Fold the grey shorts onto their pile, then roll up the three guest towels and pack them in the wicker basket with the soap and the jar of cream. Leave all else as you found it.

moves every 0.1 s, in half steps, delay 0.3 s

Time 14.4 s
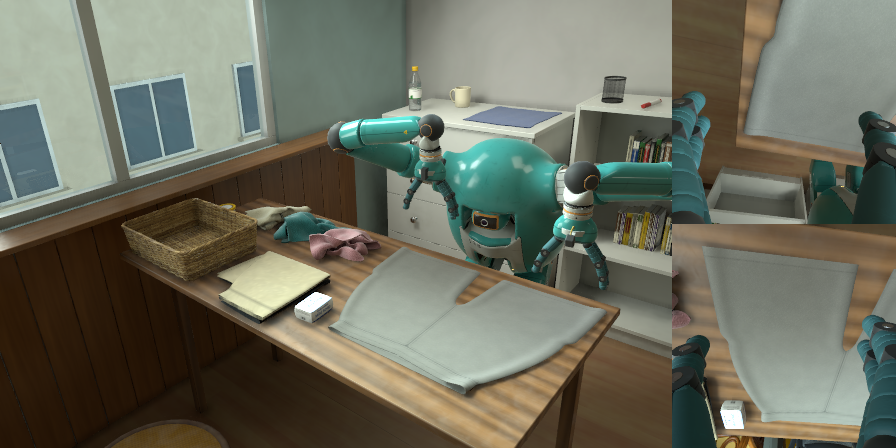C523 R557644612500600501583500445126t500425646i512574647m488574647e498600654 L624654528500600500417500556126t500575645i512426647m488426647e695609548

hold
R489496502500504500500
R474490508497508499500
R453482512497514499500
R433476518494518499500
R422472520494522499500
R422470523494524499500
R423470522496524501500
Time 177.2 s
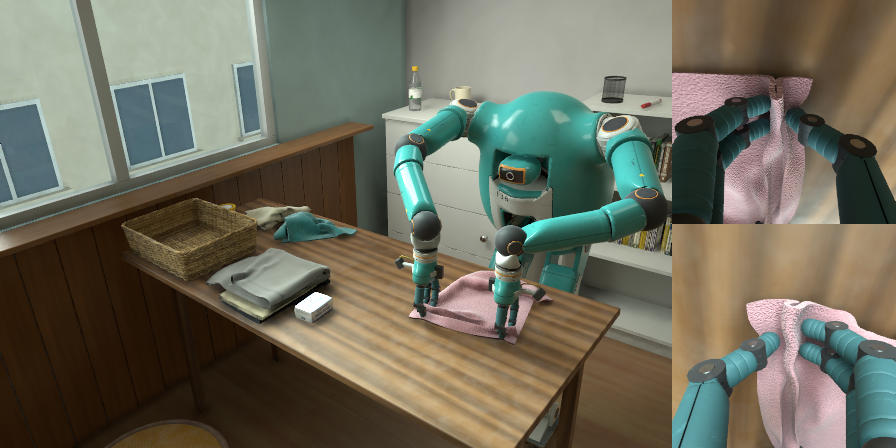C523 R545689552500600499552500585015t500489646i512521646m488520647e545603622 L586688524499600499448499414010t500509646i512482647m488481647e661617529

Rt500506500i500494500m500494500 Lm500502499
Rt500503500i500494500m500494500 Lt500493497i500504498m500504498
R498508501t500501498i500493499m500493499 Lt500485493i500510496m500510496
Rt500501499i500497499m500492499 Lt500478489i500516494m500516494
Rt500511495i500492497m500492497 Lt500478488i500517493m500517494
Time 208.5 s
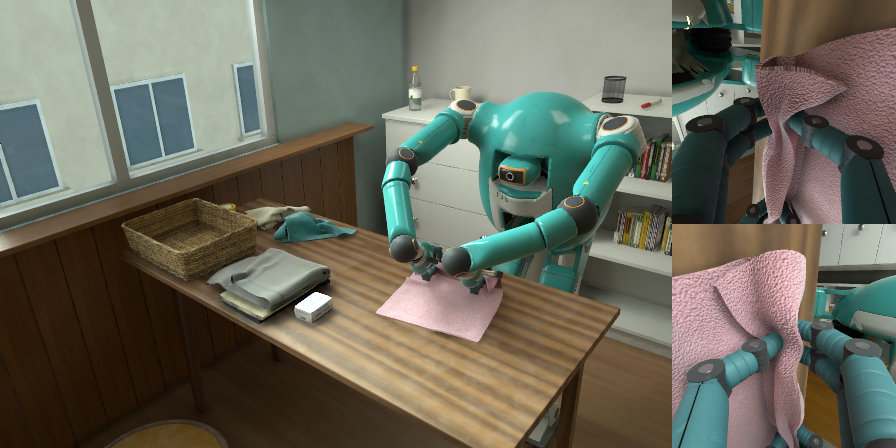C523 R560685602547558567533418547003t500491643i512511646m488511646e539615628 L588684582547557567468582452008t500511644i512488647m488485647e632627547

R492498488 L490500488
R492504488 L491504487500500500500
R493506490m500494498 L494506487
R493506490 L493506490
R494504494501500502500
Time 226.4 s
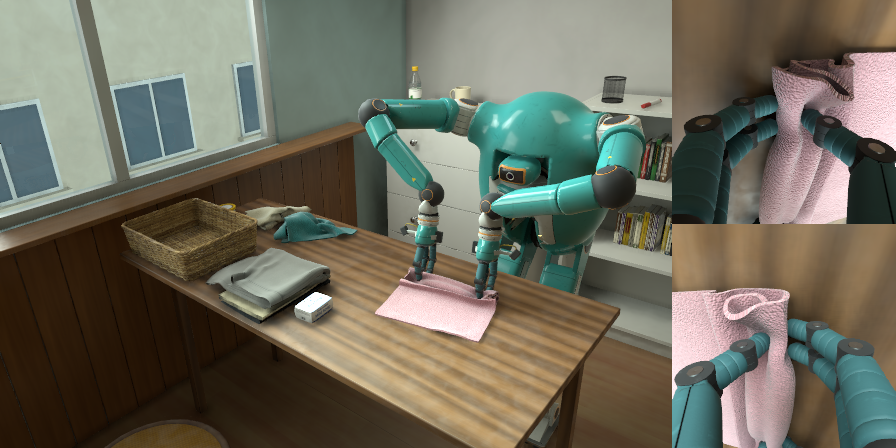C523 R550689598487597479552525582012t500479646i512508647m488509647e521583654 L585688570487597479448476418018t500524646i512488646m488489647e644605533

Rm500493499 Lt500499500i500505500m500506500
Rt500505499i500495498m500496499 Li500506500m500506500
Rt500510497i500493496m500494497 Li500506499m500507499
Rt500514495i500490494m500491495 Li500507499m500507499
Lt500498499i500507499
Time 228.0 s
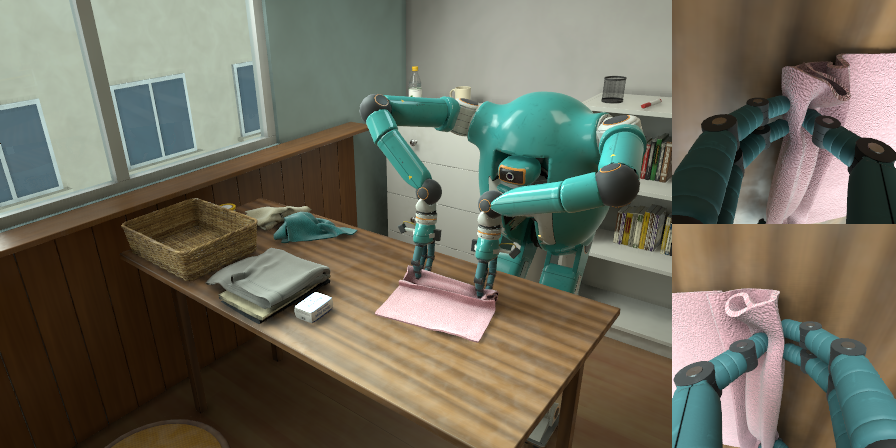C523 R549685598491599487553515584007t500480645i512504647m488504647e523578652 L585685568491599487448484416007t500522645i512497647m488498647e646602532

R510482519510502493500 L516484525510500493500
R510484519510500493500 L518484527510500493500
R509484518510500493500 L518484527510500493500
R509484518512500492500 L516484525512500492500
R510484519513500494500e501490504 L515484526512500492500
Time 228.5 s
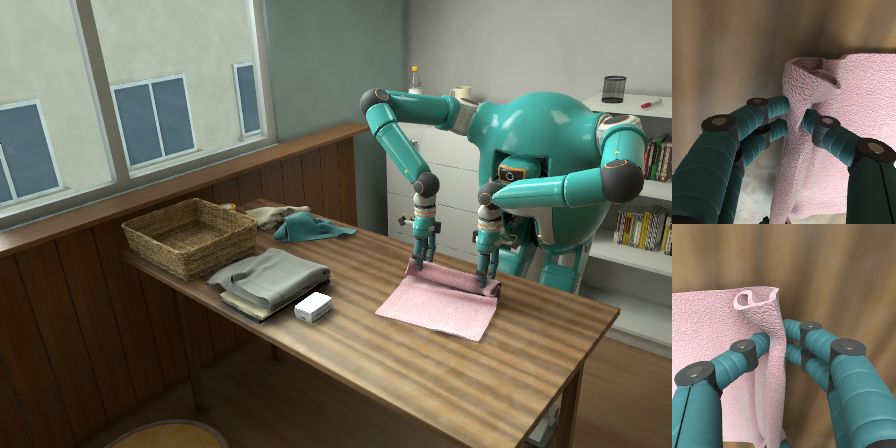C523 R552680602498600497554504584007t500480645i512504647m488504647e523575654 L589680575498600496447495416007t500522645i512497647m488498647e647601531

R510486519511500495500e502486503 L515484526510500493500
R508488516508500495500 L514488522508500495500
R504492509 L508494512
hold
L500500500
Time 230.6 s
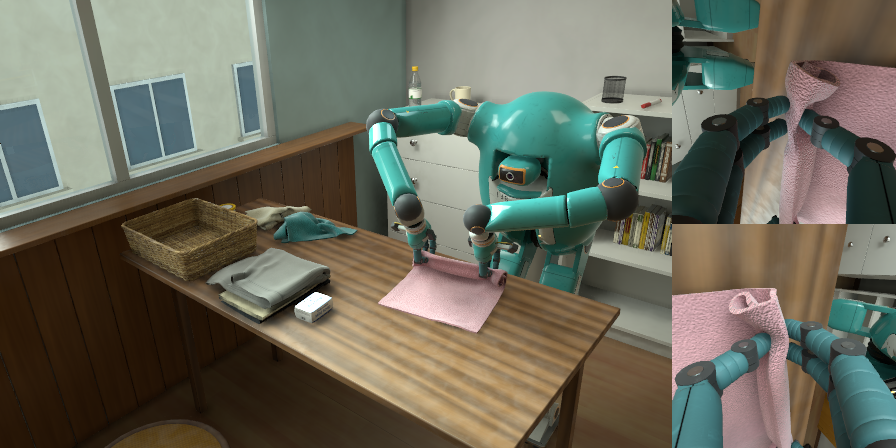C523 R555678608533579551543439566006t500482645i512505648m488505647e528592640 L594677583533579552457561433006t500520644i512497647m488497648e645614534

R487518480512500492500 L488518479512500492500
R486518478e526528471 L486516476
R486514478498500501500 L486514476497500499500
R486510476493500504500 L486512476492500503500
R486512478493500507500 L486510478492500505500
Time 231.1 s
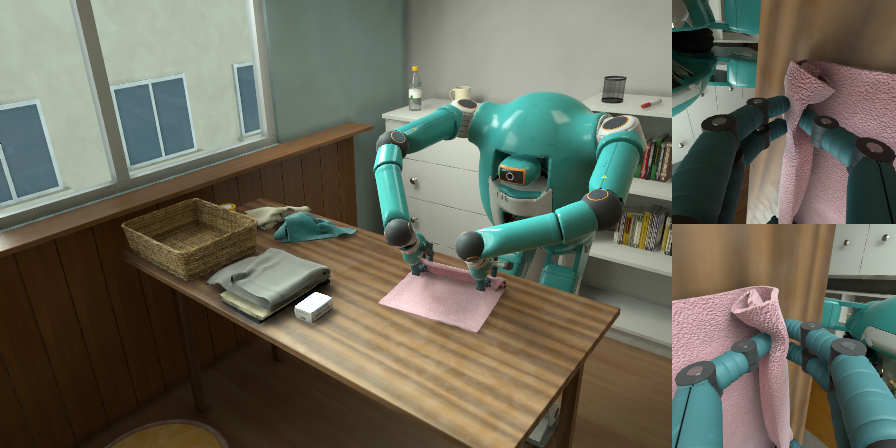C523 R553683604540568562537426557006t500482645i512505648m488505647e534604631 L591682579539567562463574443006t500520644i512497647m488497648e640621539

R490508485 L490506485493500504500
hold
hold
hold
R496504498486498507500t500508497i500493495m500493496 L499506496487498509500t500493498i500505497m500507496
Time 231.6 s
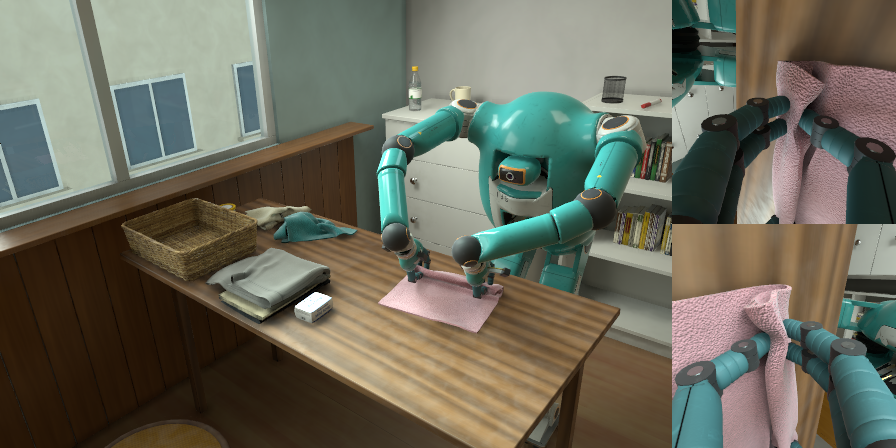C523 R550685599538571559539430560007t500481645i512505648m488505647e537606629 L588684575537572559461570440006t500520645i512497646m488497648e639620540

R494508494472498516500t500499499i500507498m500507499 L497512492472498516500t500501500i500491500m500492499
R495504496465498520500t500489501i500522500m500522500 L498508494467500519500t500510501i500476501m500477500
R497502499465500520500t500485501i500525500m500526500e467440541 L499504498467500519500t500514501i500472500m500477499
R499498498467500519500t500486501i500525500m500525500 L499500498467500519500t500514501i500474500m500474499
R499500498467500519500t500487500i500513499m500513499 L502500499469500518500t500513501i500486500m500483499
R500502500467500519500t500490500i500505499m500504499 L500502500469500518500t500511501i500495500m500492500e511464488
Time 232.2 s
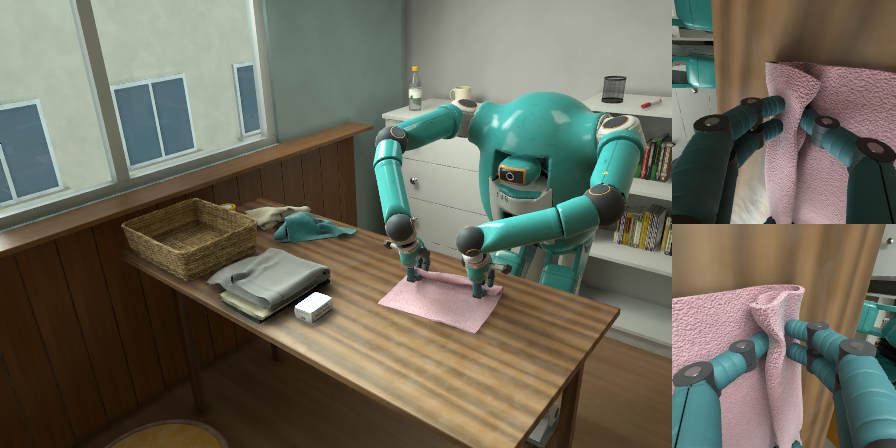C523 R549686598528585544546448572023t500476645i512517647m488517647e530595637 L588686573528585544454552428022t500523645i512484647m488484647e643614535

R500500500469500518500t500492500m500499500 L500502500472500519500t500509500i500501500m500499500
R499500498476500514500i500499500e494466520 L499500498477500515500i500501500
R499500496482500509500t500500501 L499500498483500511500
R498500494487500509500t500504500 L498500497487500509500t500499500m500501500
R498500497487500509500t500505500 L498500497487500509500t500496500
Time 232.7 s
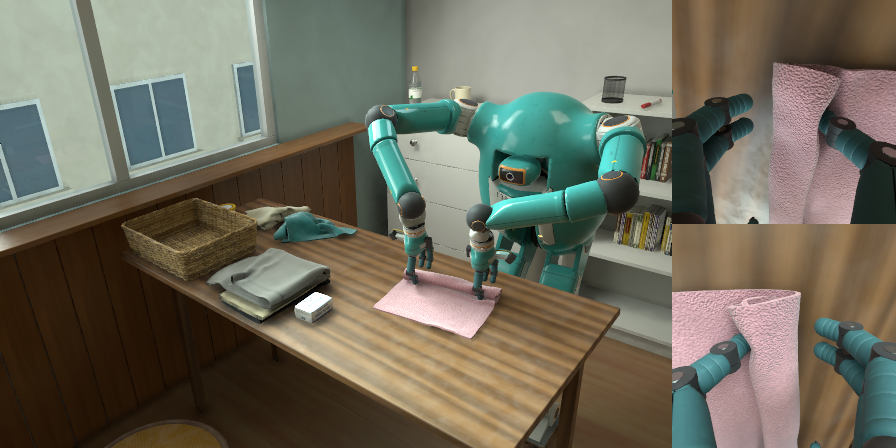C523 R549686598511598517553479583055t500461645i512534646m488533646e526584645 L587686572511598518448521417055t500538645i512466647m488466647e646606532

R497494495488500508500t500504500 L497494495488500508500t500495500
R498488497492500505500 L498490497491500504500t500496500
R498482497493500504500 L499482498492500503500
R499476498492500503500 L499476498493500504500
R500474500494500502500 L500474500495500503500
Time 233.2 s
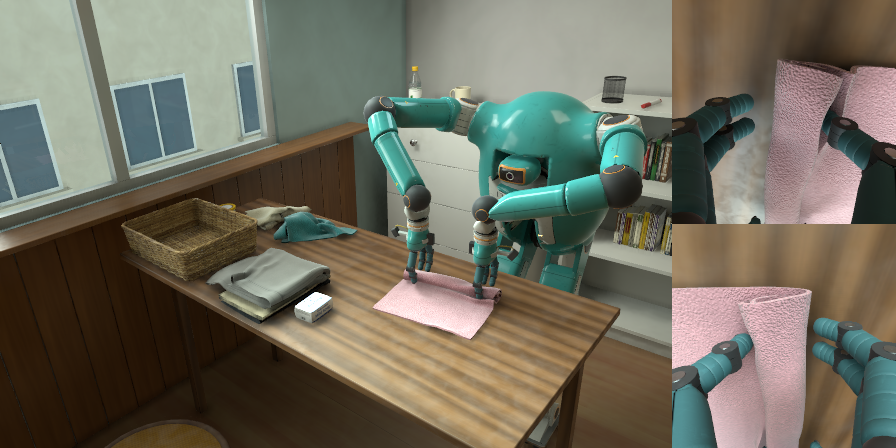C523 R548686596503600505554494584051t500465645i512533646m488533647e526579647 L587685571503600506447507416052t500536645i512466647m488466647e647603532

R503474505495500503500e502474511 L501474504495500503500
R506480513e503478508 L506480513
R510490519e499486510 L512490518
R514496522e500490507 L515494523
R514494522 L514494522
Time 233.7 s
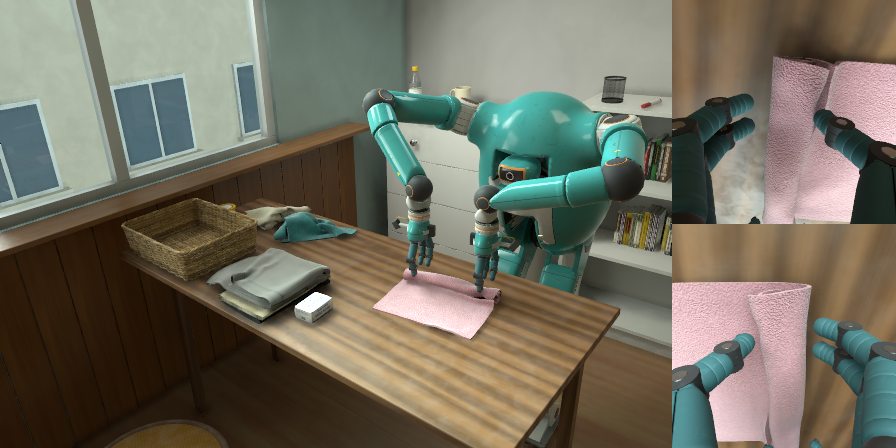C523 R548679597500600499554500584050t500466646i512533646m488533647e525573651 L587679571500600500447500415051t500535645i512466647m488466647e647599531

L509498513
R503498505
hold
L500500500
R500502500t500504500i500496500m500496500 Lt500496500i500505500m500504500
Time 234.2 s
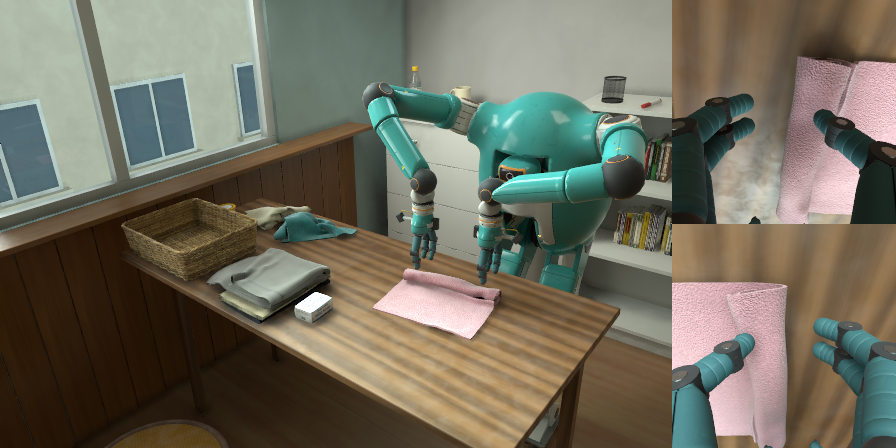C523 R551678601500600499554500584050t500466646i512533646m488533647e525571652 L590678576500600500447500415051t500535645i512466647m488467647e647599531

R499502498497500502500t500505500i500495500m500495500 L498500497497500502500t500495500m500505500
R498502497493500504500t500505500i500495500m500495500 L495502492493502504500t500495500i500505500m500505500
R497506495490500507500i500498500m500498500 L491506487489502505500t500498500i500502500m500502500
R497512495487500509500t500506498i500496499m500495499 L490512485487500506500t500495499i500505499m500504499
R498518497487500509500t500502500i500499500m500498500 L491516487487500509500t500498500i500502500m500502500
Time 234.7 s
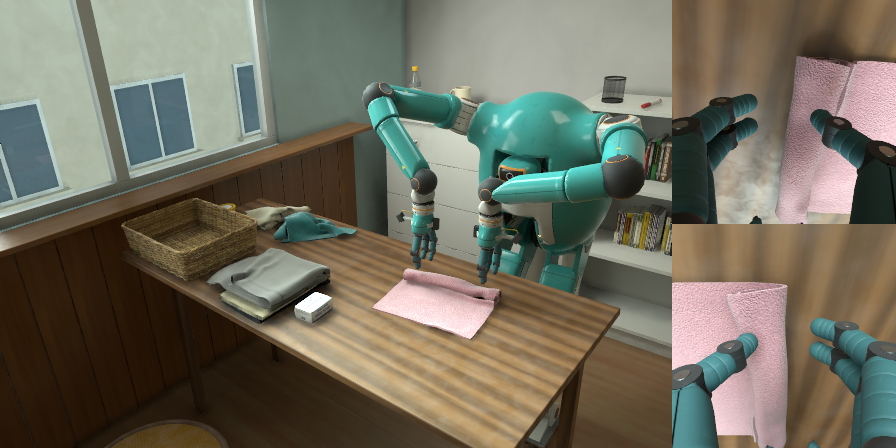C523 R551678601499600497554503584042t500470646i512529646m488529647e525571653 L589678575498600498446497416043t500530645i512471647m488470647e647598531

R498522497487500509500t500500501m500499500 L495520492487502509500t500494499i500505499m500505499
R501528497489500505500t500498501e501514490 L498526497490502507500t500501500i500499500m500500501
R502532499m500501500 L500532500495500503500i500499500m500499500
R500532500498500501500 L500532500
R500528500 L500528500498500501500t500501501e493512504
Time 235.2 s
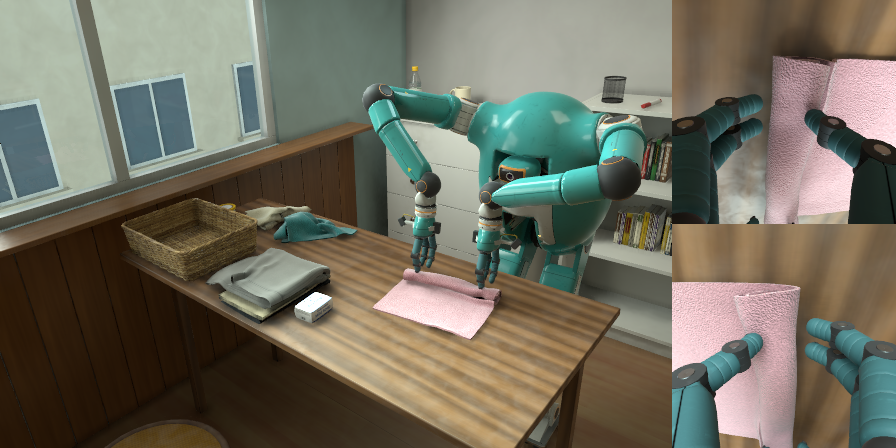C523 R550683600491599486553516583037t500472646i512527646m488526646e525573651 L587682572491599486446484417034t500526645i512475646m488475646e645600532

R500516500 L500516500
hold
Lt500501501
hold
R499506503t500504500i500496500m500496500 L500504500t500497500i500504500m500504500
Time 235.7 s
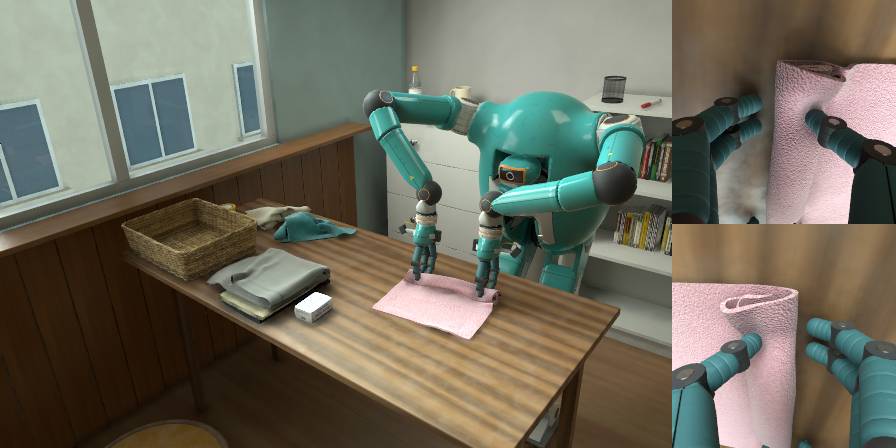C523 R550688599490598485553518583038t500472645i512527646m488527646e525577650 L587687572490598485447482417037t500527645i512474646m488473646e644603533

R498508501m500495500 L499506498t500496500m500505500
R496510501500500500500t500504500i500495500 L498508497t500495500i500505500
R496508501498500501500t500499500i500495500m500495500 L498508497500500500500i500505500m500505500
R497508499498500501500i500496500m500495500 L498508497497500502500t500499500i500504500m500505500
R496508498497500502500i500496500 L498508497495500503500t500502500i500504500
R495506496495500503500i500496500m500495500 L498506497494500502500i500504500m500505500
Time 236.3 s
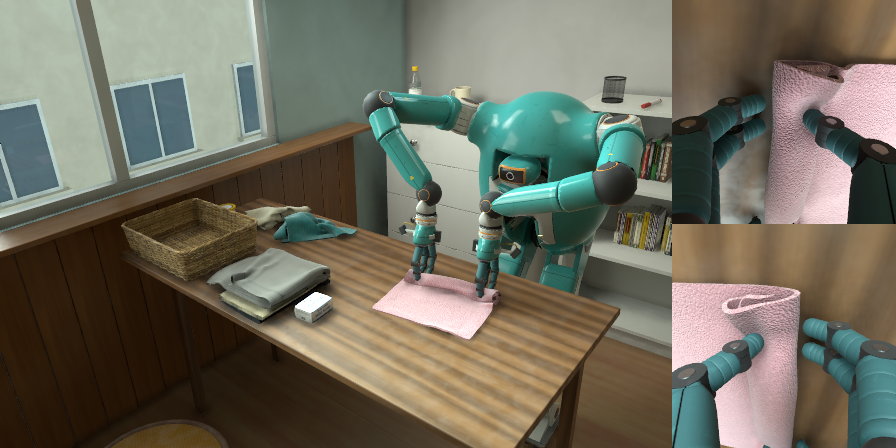C523 R550688599490598483553520583031t500475645i512523646m488522646e525577650 L586688571490598484447481417029t500524645i512478646m488477646e644603533

R495506496495500503500i500496500m500495500 L497506495494500502500t500503501i500504500m500504500
R494506494493500504500i500496500m500495500 L496506493493500504500i500504500m500504500
R495506496492500505500i500495500m500495500 L497506492492500505500i500504500m500504500
R495506496492502505500m500495500 L498506494492500505500i500505500m500505500
Ri500496500m500495500
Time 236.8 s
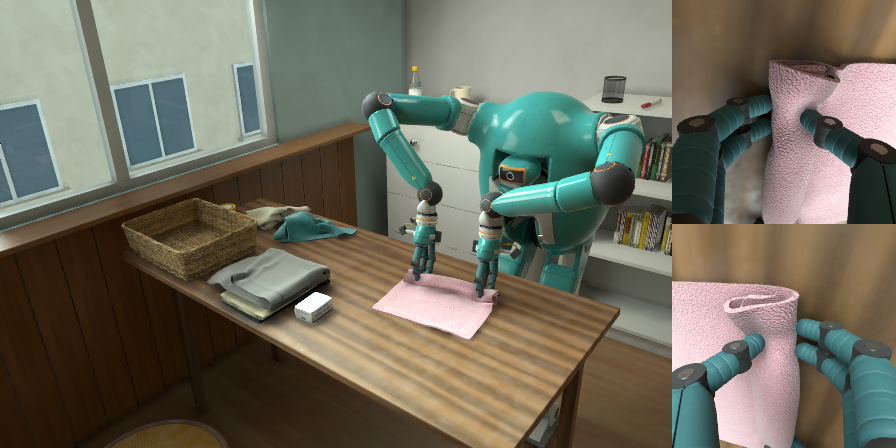C523 R549689598487597478552525582025t500475644i512517646m488516647e524579651 L586688571487597479448475419022t500523644i512483646m488484646e643603534

Rt500499501i500495500m500495500 Li500505500m500505500
Rt500499501m500494500 Li500505500m500505500
Ri500495500m500494499 Li500505500m500505500
Ri500495500m500493499 Lt500501501i500505500m500505500
Ri500494500m500493499 Li500506500m500505500
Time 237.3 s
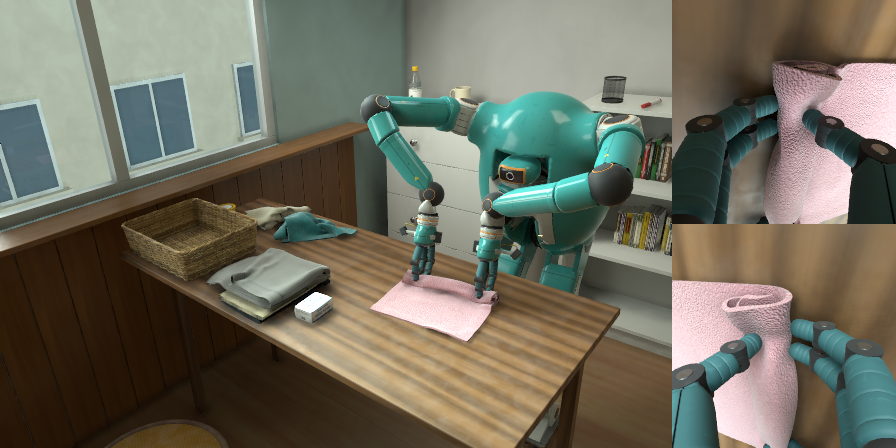C523 R549689597483595474552531580023t500472645i512512647m488511647e523580652 L585688570483595474449469420019t500525645i512489647m488489647e643604534

Ri500494500 Li500506500m500505500
Ri500493499m500493499 Li500506500m500506500
Rt500501500i500493499 Lt500498499i500502499m500501499
Rt500505499i500496498m500496498 Lt500493498i500505497m500504498
Rt500510498i500494497m500493496 Lt500488497i500507496m500506497
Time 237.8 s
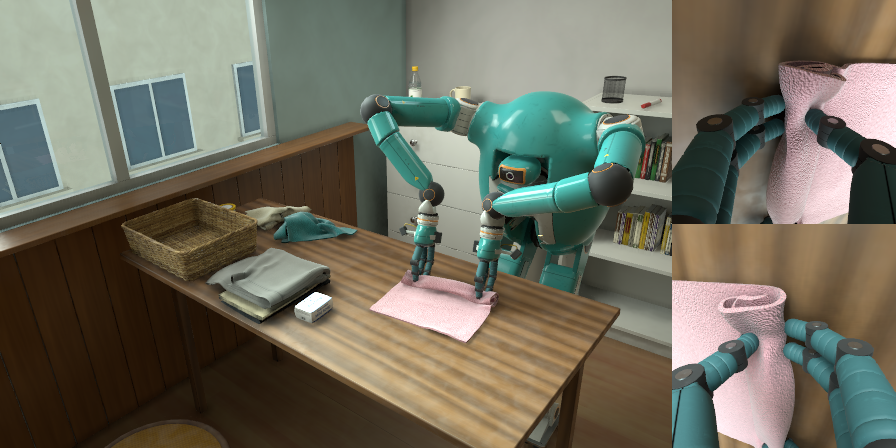C523 R549689597483595474552531580020t500469646i512507648m488506648e523580652 L585688570483595474449469420016t500527646i512494647m488495647e643604534

Rt500515496i500492495m500490495 Lt500486496i500509496m500508496
Ri500491496 Li500507497
hold
Ri500493497
R498500501 L503500501t500488497
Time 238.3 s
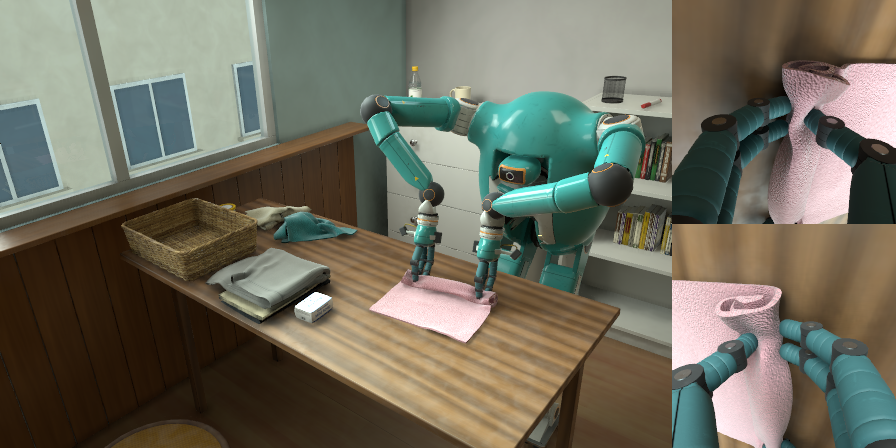C523 R549689597483595473551531580015t500470646i512503646m488502646e523580652 L585688569483595474449469420009t500525645i512499645m488498646e643604534

R498490501 L503492501
R498484501 L502484499
R498480501 L500480500
R500480507509500496500t500510498i500493497 L503480505508500495500
R503482512523500487500m500494497 L508480512520500487500
R506484513530500483500 L510482515528498481500
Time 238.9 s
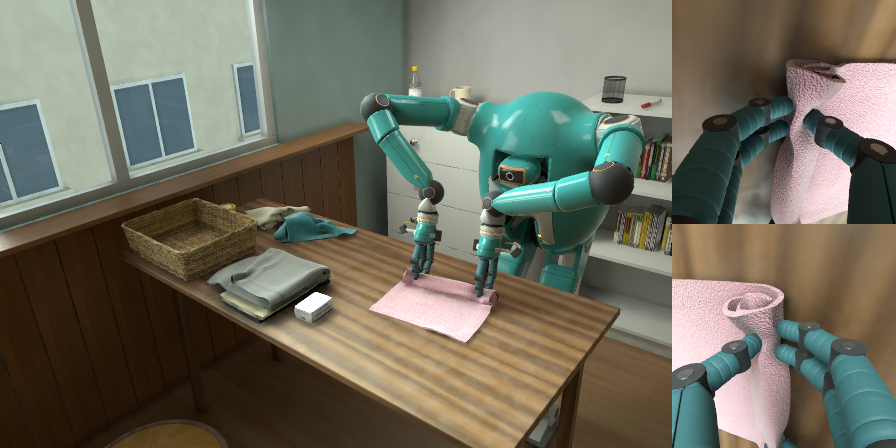C523 R548686597484595474552531580009t500474645i512502646m488499645e523578653 L585686570483595474448469420009t500524645i512499645m488498645e643602534

R509484513533500481500i500492497m500493497 L512484518532498479500
R510484515533500481500t500508498 L515484519533500481500m500507497
R510484515533500481500t500508498 L512484518533500481500e511498495
R508486516535500480500t500509498 L512486518532500479500
R508486516535500480500i500492496 L512486518532500479500i500507497
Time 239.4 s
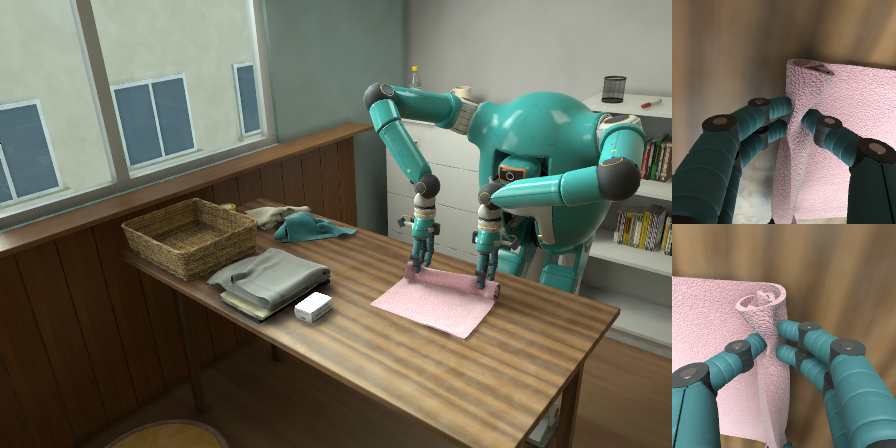C523 R550682601496600495554506584007t500477645i512502646m488499646e526571650 L588681574497600495446494416008t500523645i512499645m488497646e646600532

R508486516532500479500i500491496 L513486520532500479500
R511486517532500479500 L513486520533498481500m500509496
R508492512531500482500m500492496e507528474 L512492514531500482500
R502504506530500483500e511534466 L506504506527500482500
R499512503528500484500 L500512500525500484500
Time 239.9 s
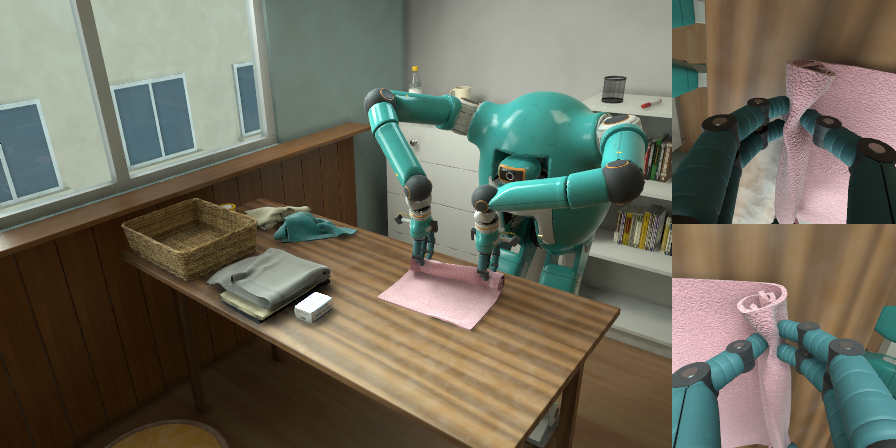C523 R553677605515596524551471581006t500478645i512502647m488500646e526577647 L592676580516596524448529419008t500522645i512498646m488496646e647603532

R499514503528502484500 L500514500527500482500
R501514502528502484500 L500514500527500482500t500491497
R500512500526500485500 L502512499525498484500
R498514497523500487500 L499514496522498486500
R493514490518500491500e515556476 L494514487517500489500
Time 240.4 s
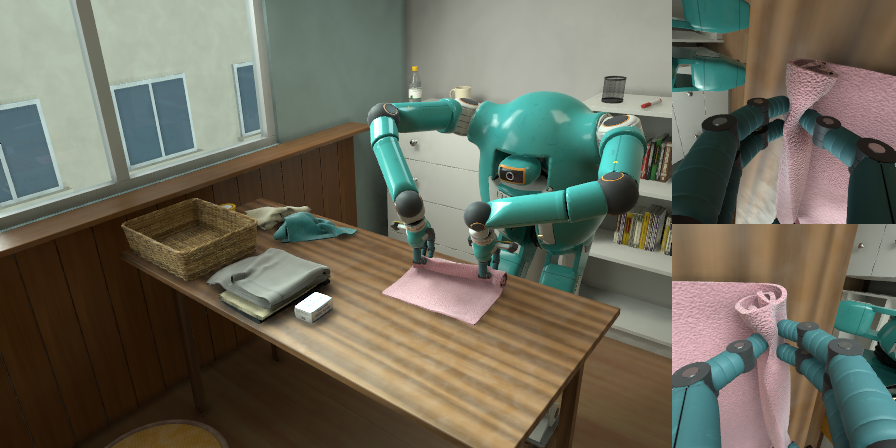C523 R555678607531582548544443569006t500478644i512502647m488500646e529589639 L593677582531582548456557431008t500522645i512497646m488496647e645612534

R488514486514500493500 L492516484512500492500
R487516484513500494500 L489516483510500493500
R488514482 L490512481
R488514482498500501500 L488512479500500500500
R487510480493500504500 L486512476493500504500
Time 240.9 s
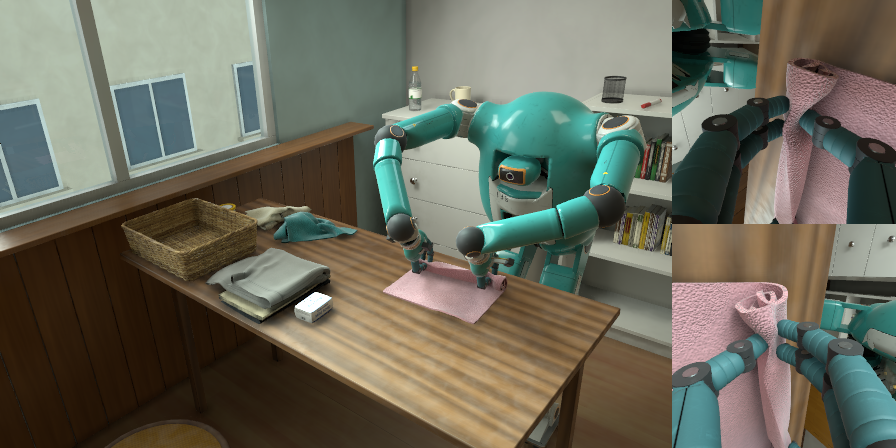C523 R553681605539569561537428558005t500478644i512502647m488500646e534602631 L592681580539569561463572441008t500521644i512497647m488496647e640619538

R486512478492500505500 L486512476492500505500
R489510483t500508497 L491508482493500504500
R495504492497500502500
hold
L499502498
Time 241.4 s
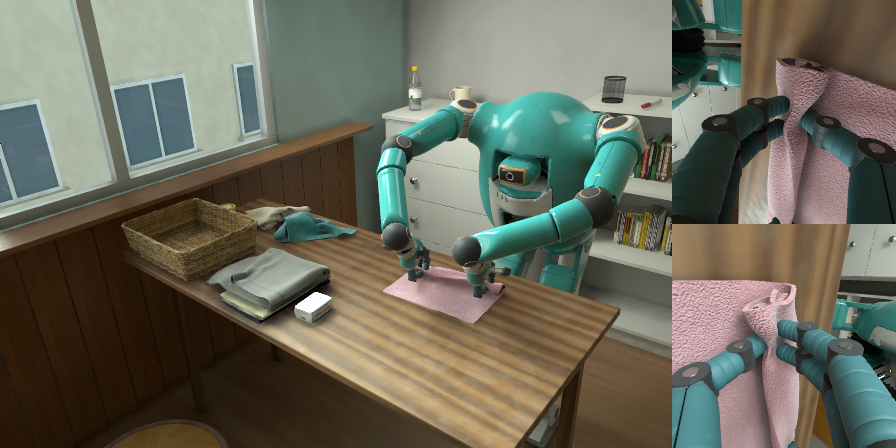C523 R550684600538571560538430560006t500478645i512502647m488500646e537606629 L589684574538571559462571440008t500522645i512497647m488496647e638619540

R497502499
hold
hold
R499502498498500501500 L501502497496500501500
R496508493487500509500t500506498i500495497m500496497 L497506492486500507500t500493498i500504497m500505497
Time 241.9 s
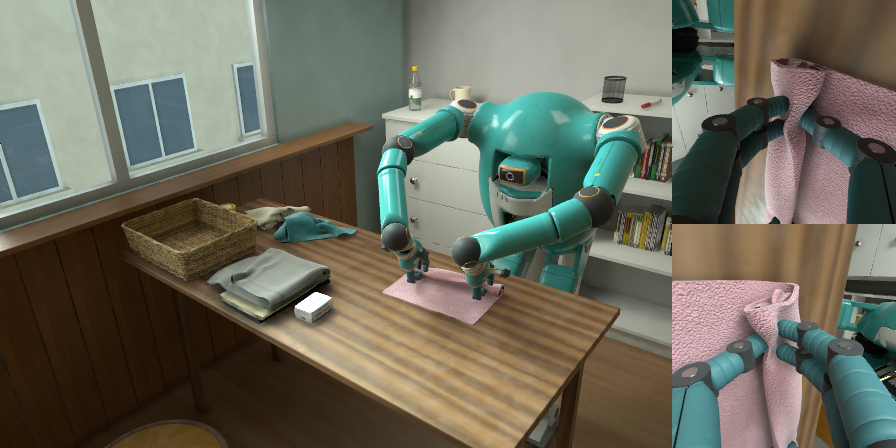C523 R549685599537572559539430560006t500478644i512502647m488500646e537606629 L588684574538571559462570440008t500522645i512497647m488496647e638619540

R491512487472500516500t500499500i500511500m500512501e475456524 L495510489475500516500t500501500i500489500m500490500
R492508491465500520500t500491501i500526500m500524500 L497508492468502521500t500509500i500475500m500476500
R495504496467500522500t500488501i500527500m500527500 L499504496465500520500t500512500i500474500m500475500
R497502499468500521500t500487501i500526499m500527499 L499500498467500519500t500513501i500475499m500475499
R499500498465500520500t500487501i500519498m500522498 L500498500468500521500t500513501i500484499
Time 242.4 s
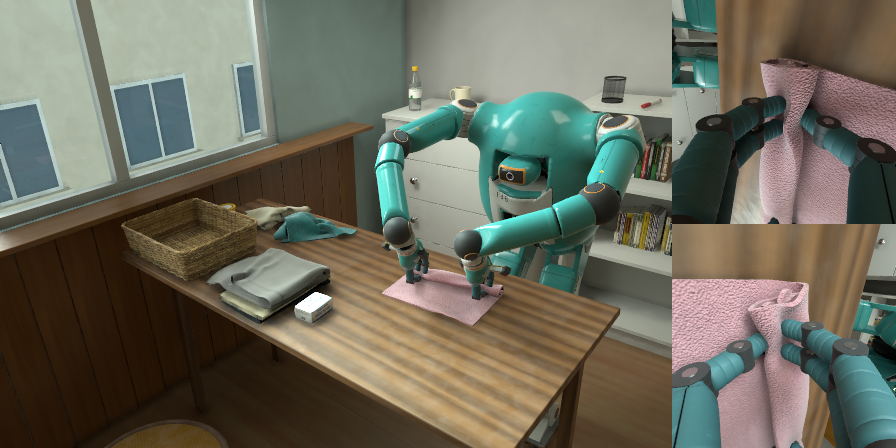C523 R548686597530583547545444570018t500477644i512512647m488511647e533598633 L587685572530583547455556430019t500523645i512487646m488487647e641614537

R500498500465500520500t500488501m500515498e479446538 L498498501468500521500t500511501i500495500m500495500
R502496499469500518500t500490501i500501500m500502500 L500498500470500520500t500508501i500501501
R502496499476500514500t500497501i500500501m500499501 L500496500477500515500i500503501m500503501
R499498496482500509500t500508499i500495501m500494501 L499498498483500511500t500499500m500502500
R498500497486500507500t500514498i500493500m500492500 L496500498487500509500t500496500
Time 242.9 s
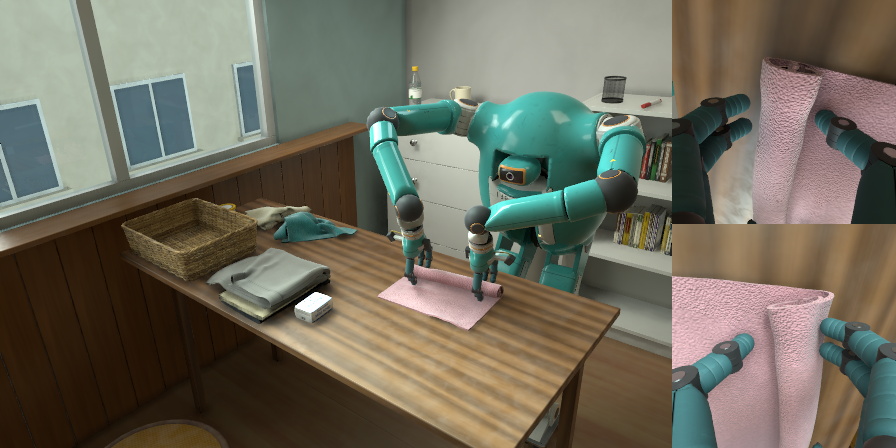C523 R548686596512597520552476582060t500462645i512539645m488540645e527585643 L587685571513597519447523418056t500538645i512465646m488465646e646606532

R498500497486500507500t500514497i500492499m500492499 L498500497488500508500t500495500
R498494497488500508500t500511498i500492499m500492499e502478506 L498494497490500507500
R499490496492500505500t500493502i500501501m500501501 L498490497492500505500
R499484496493500504500i500503501 L498484497493500504500e498478501
R500480500493500504500t500490502m500503501 L500480500492500503500
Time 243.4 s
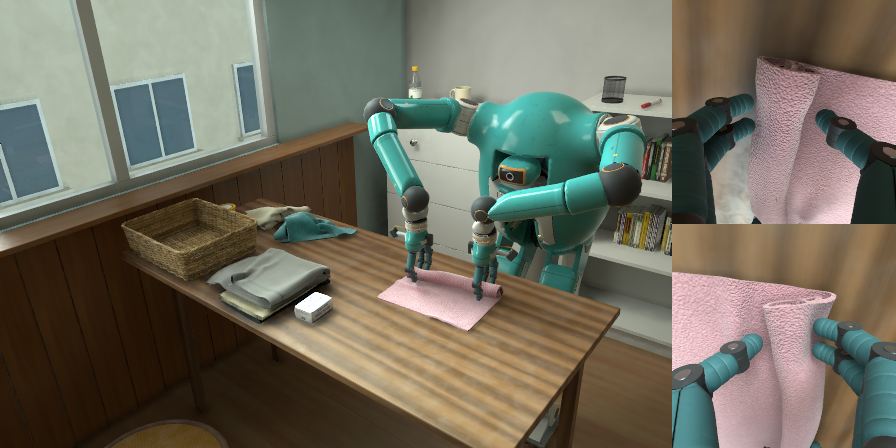C523 R547686595504600507554492584037t500476643i512530646m488531645e526580646 L586685570504600506446507416051t500535646i512467647m488467646e646603532

R501476502493500504500 L499476503492500503500
R503478505495500503500 L504478507495500503500
R507484514 L509484513
R514490522 L514490522
R518494527 L516494528
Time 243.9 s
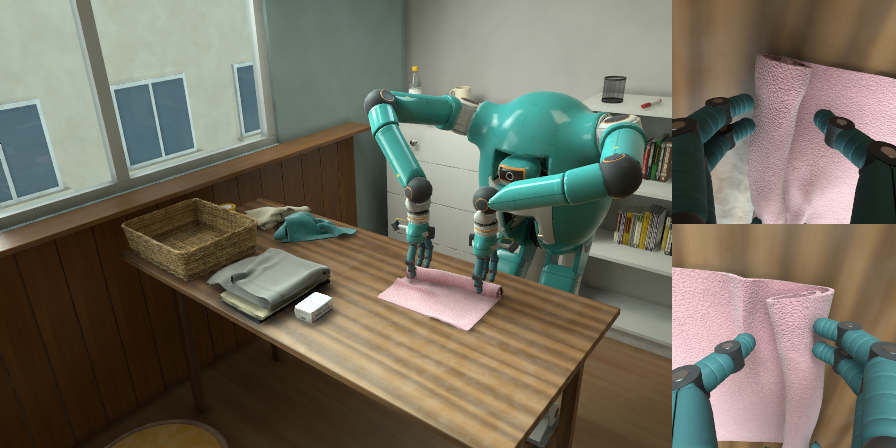C523 R547680595500600500554500584050t500466646i512533647m488533647e526575649 L586679570500600500446500416051t500535646i512467647m488467646e646597532

R516496528 L516494528
R509498518e500488507 L512498518
R504498507
hold
hold
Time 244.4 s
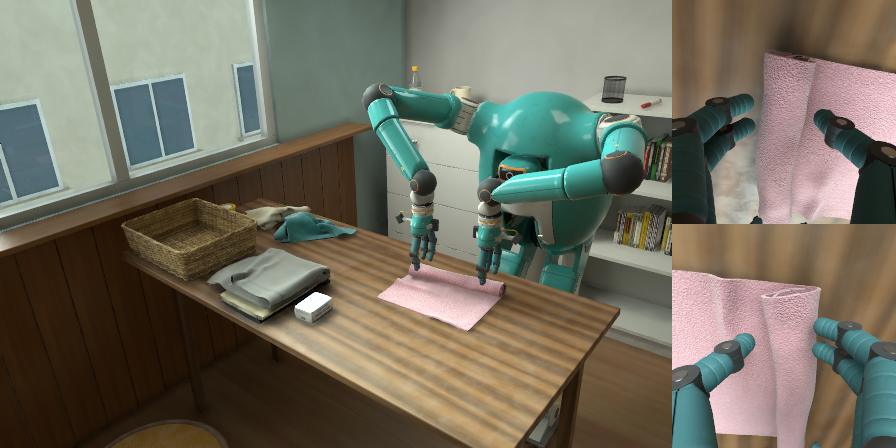C523 R551678601500600500554500584050t500466646i512533647m488533647e525572652 L590678576500600499446499416051t500535646i512467647m488467646e646596532

hold
R503502505497500502500t500504500i500496500m500496500 L501500502497500502500t500495500i500505500m500504500
R508504512492500503500t500505500i500495500m500495500 L503502505493500504500m500505500
R509506518489500505500t500505500i500495500m500495500 L504506509489500505500t500495500i500505500m500505500
R512510521487500509500t500502500i500499500m500499500e495504511 L505512511487500506500t500498500i500501500m500501500
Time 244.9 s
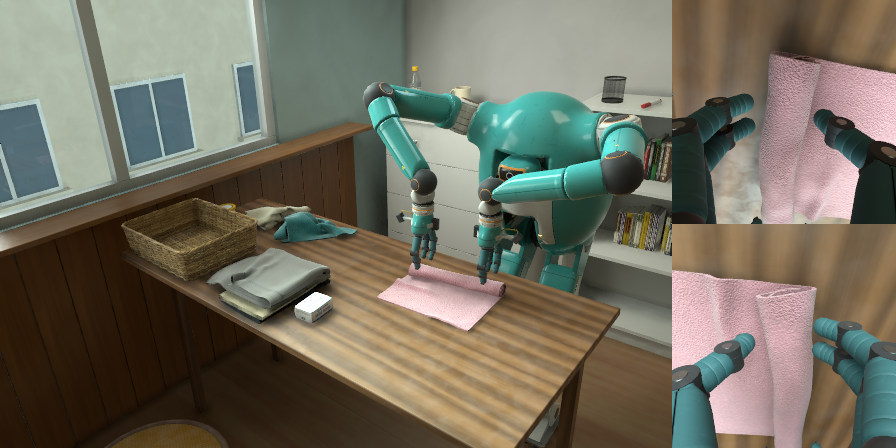C523 R551678601499600500554501584049t500467646i512532647m488532647e526571652 L590678576499600499446498416049t500534646i512467647m488467647e646596532

R511516517485500510500t500506498i500496499m500496499e490512511 L505516508487500509500t500495499i500504499m500503500
R509520511486500507500t500503500i500498500m500498500e488522510 L504520507487500509500t500498500i500502500m500502500
R506526506489500505500t500506499i500495499m500495499 L502526503490502507500t500496499i500504499m500503499
R504532502t500499501i500500501m500500501 L501532502t500501500i500501500m500501500
R501532502498500501500m500501500 L500532500498500501500t500501500
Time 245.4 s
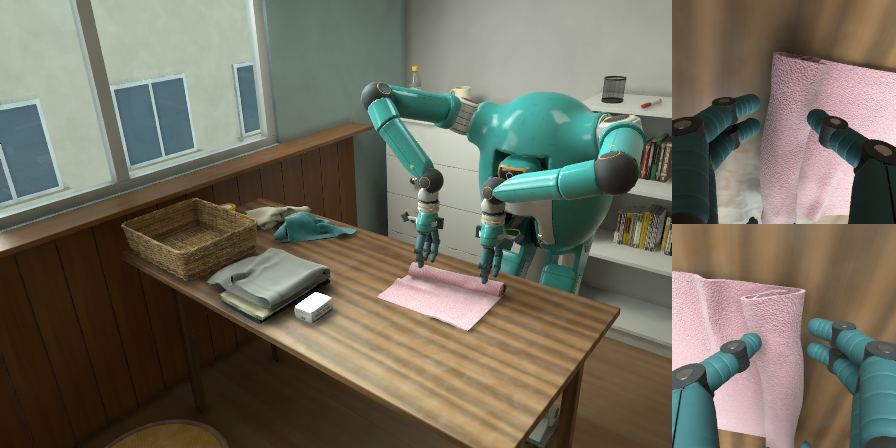C523 R554682605492599488553515583036t500474645i512527646m488527646e524573655 L591681578492599487447485417037t500527645i512473646m488473647e643597533

R500528500 L500526500i500499500e493512504
R500516500t500498500 L500516500
Rt500497500
hold
Rt500497501 Lt500501501
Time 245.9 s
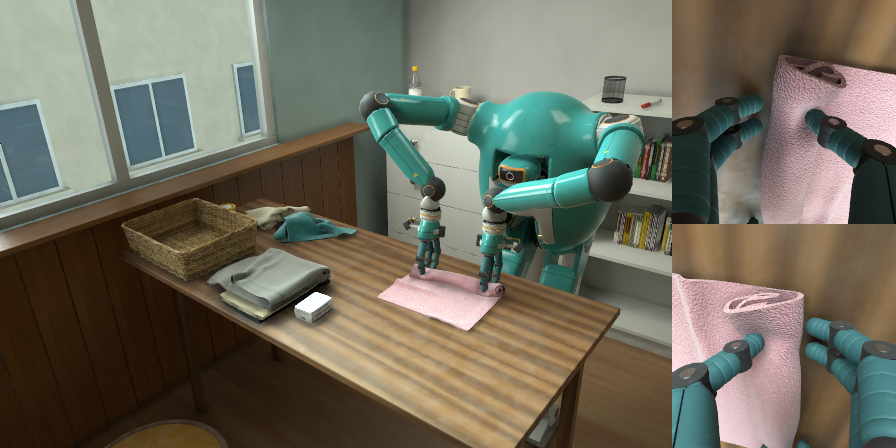C523 R554688606491598484553518583035t500474645i512527647m488527646e523578654 L591687578490598485447482417036t500527645i512474646m488474646e642601534

Rt500501501i500495499m500496500 Lt500497501i500503500m500504500
R497508499t500503501i500494499 L499506498i500504500m500505500
R494512499501500502500i500494500m500496501 L501508497t500496500i500504500
Rt500503501i500495500m500496500 L501508497500500500500t500495500i500504500m500505500
R497510499500500500500t500503501i500495500m500495500 L501508497498500501500t500500501i500504500m500505500
R497510499500502500500t500498501i500495500m500494500 L502508499497500499500t500501500i500504500
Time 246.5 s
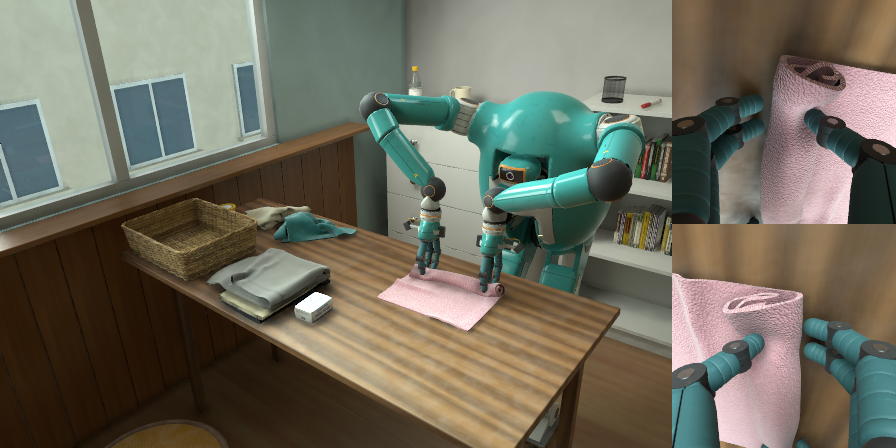C523 R554688605490598484553519583030t500476645i512523646m488524646e523579653 L591687578490598484447481417031t500525645i512476646m488477646e642601534

R497510502498502501500i500495500 L502508499497500499500i500504500m500505500
R497510502498500501500i500495500m500495500 L499508498498500501500i500504500m500505500
R494510499498500501500i500495500m500494500 L499506496498500501500i500504501m500505500
R495510496499500503500i500494500m500494500 L499506496497500502500t500502501i500504501m500506500
R496510498498500504500i500494500m500494500 L499506496494500502500i500505500m500506500
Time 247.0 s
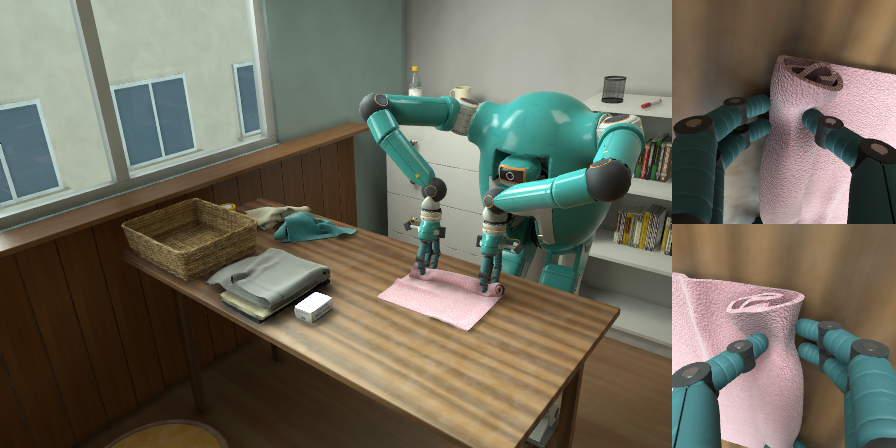C523 R554688605488597481553522582023t500477645i512516647m488519647e522580654 L590688577488598481447478418025t500524645i512482646m488482647e641601535

R496510498497500502500i500494500m500493500 L499506496494500502500i500506499m500507499
R494508499497502502500i500493499m500493499 L497506495495500503500i500506499m500507499
R494508499495502503500t500499500i500492499m500493499 L497506495495500503500i500506499m500507499
R496508498495500503500i500492499m500493499 L499506496494500502500m500507499
R496508498497500502500i500493499m500494500 L499504496496498501500i500506500m500507499
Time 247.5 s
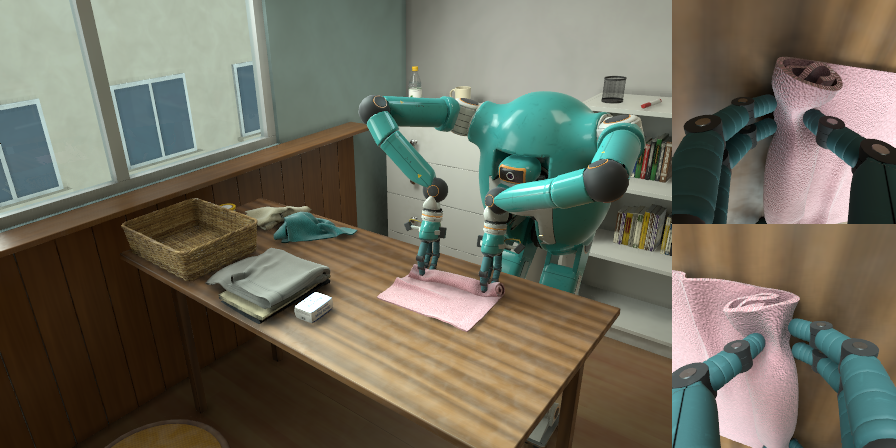C523 R553689605486596477552527581020t500474645i512511648m488513647e522581655 L590688577485596477448473419021t500526645i512487647m488488647e640602535

Rt500500501i500493499m500495500 Lm500507499
Rm500495500 L501504497500500500500i500506500m500507499
Rt500502499i500496498m500498499 Lt500499500i500507499m500507499
Rt500508498i500493497m500495498 Li500508499
Rt500513496i500491495m500492496 Lt500496499i500504498m500504498
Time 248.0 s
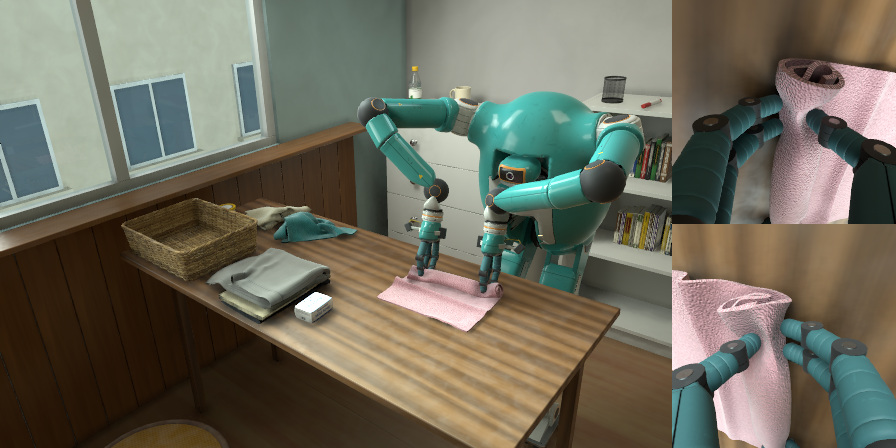C523 R553689604483595473552532580017t500470646i512504648m488505647e521583655 L590688577483595473449469420019t500528646i512491648m488493648e639602536

Rt500514496i500490495m500491496 Lt500490498i500507497m500507497
Lt500486496i500509495m500510495
Lt500486496
hold
Rt500510498
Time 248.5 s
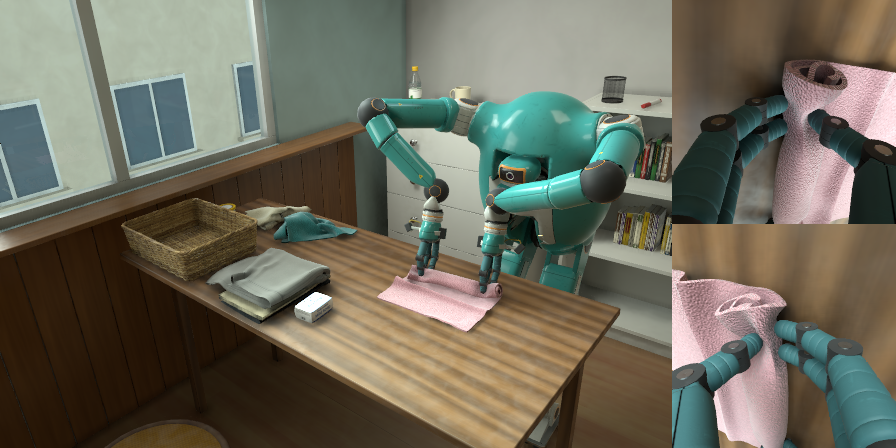C523 R553689604483595473551532580009t500474645i512499645m488500645e521583655 L590688577483595473449468420015t500528646i512496647m488497647e639602536

hold
R497502502 L500502500
R497496502 L500496500
R498488501m500496498 L502488499
R498484501t500510497m500496498 L502484499
R498482501506500498500t500510497m500496498 L501482502505500497500
